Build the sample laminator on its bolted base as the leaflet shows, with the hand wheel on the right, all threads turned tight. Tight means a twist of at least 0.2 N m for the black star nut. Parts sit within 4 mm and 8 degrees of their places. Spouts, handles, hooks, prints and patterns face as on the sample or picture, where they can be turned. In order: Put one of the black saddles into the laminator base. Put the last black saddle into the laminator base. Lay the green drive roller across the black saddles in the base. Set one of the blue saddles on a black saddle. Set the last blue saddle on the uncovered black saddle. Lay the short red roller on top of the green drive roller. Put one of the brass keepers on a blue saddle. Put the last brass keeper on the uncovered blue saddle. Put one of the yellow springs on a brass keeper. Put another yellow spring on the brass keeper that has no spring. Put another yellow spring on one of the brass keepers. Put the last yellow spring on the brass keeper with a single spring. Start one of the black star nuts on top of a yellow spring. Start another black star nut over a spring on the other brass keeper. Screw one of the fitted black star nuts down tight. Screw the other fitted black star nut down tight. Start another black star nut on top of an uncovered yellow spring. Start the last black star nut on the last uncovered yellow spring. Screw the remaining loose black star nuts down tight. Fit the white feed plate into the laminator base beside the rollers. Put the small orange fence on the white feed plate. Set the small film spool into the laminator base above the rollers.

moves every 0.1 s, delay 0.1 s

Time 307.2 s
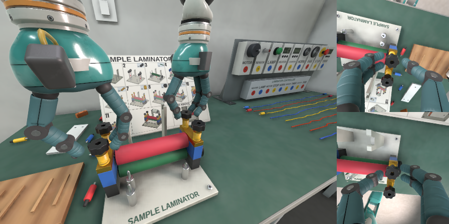C526 R515536314499600499587501549035t500472645i512524646m488524646e566437279 L473535284500600499412500453035t500527646i512475647m488475647e398476274 E500526

Ri500499500
hold
hold
Ri500499501
hold
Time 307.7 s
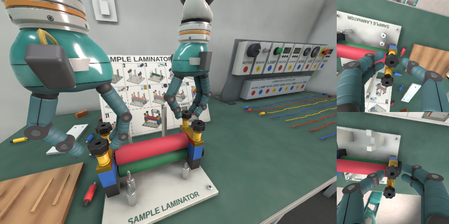C526 R515536314499600500587501549034t500474645i512525646m488525647e567437279 L473535284500600499412500453035t500527646i512475647m488475647e398476274 E500526

R500499500 L500499500
R500495500 L500494500
R500489500 L499488501
R502483499500497500500 L496482504500498500500
R506478498500493500500 L490478508500495500500
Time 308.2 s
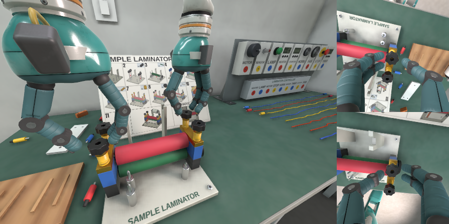C526 R515533314499600500587501550034t500474645i512525647m488525647e567436278 L472531285500600499412500452035t500527646i512475647m488475647e398474274 E500526

R513478497500486500500 L480482517500489500500e485485489
R519481496500477500500 L470491525500484500500
R526488494500470500500e528496492 L462500531500480500500
R531494493500465500500e532499491 L458505535500478500500
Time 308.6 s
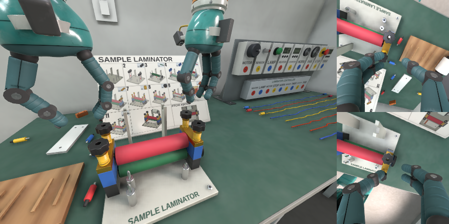C526 R521524312499600500571501571034t500474645i512525647m488525647e575432275 L462525293501600499423500437035t500527646i512475647m488475647e392469270 E500526

R533496493500462500500e534502490 L458508536500477501500
R533495492500461499500 L459510535501477501500
R533496492500461499500 L460517533501477501500
R532496492500462500500 L461524531501477500500
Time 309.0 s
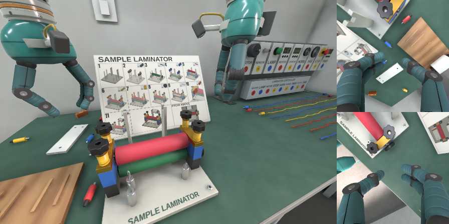C526 R535522309500600499522501598034t500474645i512525647m488525647e589432271 L444529309501600500449500414035t500527646i512475647m488475647e385469263 E500526

R532497492500462500500e530504485 L464529529501477500500
R533496493501461499500e528502483 L465532529501477501500
R533496493501461499500e528504482 L466534528501478501500
R532495492500462500500e528507481 L467534527501478501500
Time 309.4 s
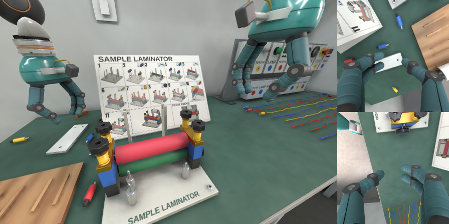C526 R550520306500600500465500594034t500474645i512525647m488525647e603434264 L429542322501600500481500402035t500527646i512475647m488475647e383474262 E500526

R532496492500462500500e526506480 L468530526501479501500
R533497492500462499500e524505479 L472528523501481501500
R533496493500461499500 L480521516501486500500
R532495493500461499500 L488511510501492500500
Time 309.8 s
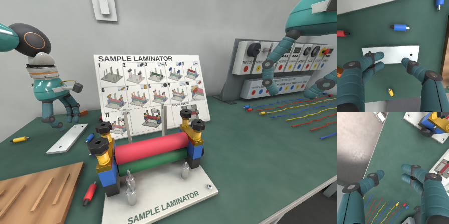C526 R564519302500600500420500560034t500474645i512525647m488525647e615437255 L416554332500600501511501401035t500527646i512475647m488475647e386482264 E500526

R533497492500462499500 L495506505
R533496492500462500500
R533496492500461500500
R532496492500461499500e515504476
